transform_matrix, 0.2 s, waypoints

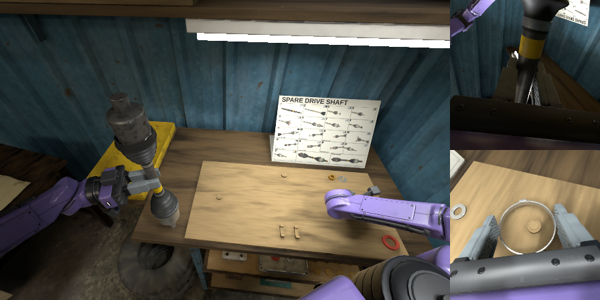R 279 -652 41, 1 -82 -58, -100 -1 0, 80. L 492 9 290, -16 -99 1, 99 -16 0, 25. Base. Head -23 45. Camera 126 -33 714, 65 -28 -71, -40 -92 0
right matrix: 0.011 -1.000 0.008 0.279 -0.577 -0.013 -0.816 -0.652 0.816 0.004 -0.578 0.041; gripper: 0.080
left matrix: 0.001 0.988 -0.156 0.492 -0.013 -0.156 -0.988 0.009 -1.000 0.003 0.013 0.290; gripper: 0.025
base: 0.000 0.000 0.000
head: -0.409 0.785

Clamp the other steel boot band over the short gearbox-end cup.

right matrix: 0.091 -0.987 0.131 0.309 -0.588 -0.159 -0.793 -0.623 0.803 -0.005 -0.595 0.119; gripper: 0.071
left matrix: 0.005 0.988 -0.156 0.491 -0.017 -0.156 -0.988 0.009 -1.000 0.008 0.016 0.290; gripper: 0.015
head: -0.392 0.785
